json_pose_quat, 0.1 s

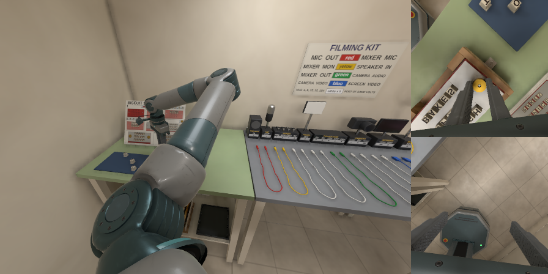R 514 -95 257, 0 0 -100, 0 -100 0, 128. L 209 735 77, 0 0 -100, -19 98 0, 27. Base. Head 60 31. Camera 100 80 531, 43 74 -51, 86 -50 0
{"right": {"position": [0.514, -0.095, 0.257], "rotation": [0.000, 1.000, 0.000, -0.001], "gripper": 0.128}, "left": {"position": [0.209, 0.735, 0.077], "rotation": [0.002, 0.096, -0.995, 0.001], "gripper": 0.027}, "base": [0.000, 0.000, 0.000], "head": [1.045, 0.535]}

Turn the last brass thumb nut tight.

{"right": {"rotation": [0.000, 1.000, 0.000, 0.000]}, "left": {"position": [0.209, 0.734, 0.077], "rotation": [0.000, 0.027, -1.000, -0.002], "gripper": 0.018}}
